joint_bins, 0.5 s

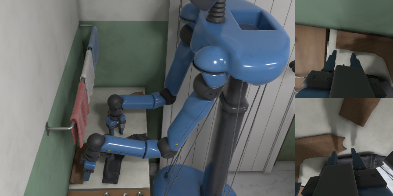R joints -26 12 98 0 -109 82, 462 -27 817, 1 0 -100, -82 -57 -1, 46. L joints 3 16 91 2 -92 -6, 589 235 818, 26 -1 -96, -6 -100 0, 46. Torso joints 649. Base. Camera 364 1187 2014, -4 -79 -62, -100 4 2

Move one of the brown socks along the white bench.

135 147 100 128 135 121 126 126 147 98 125 138 138 124 128 128 128 128
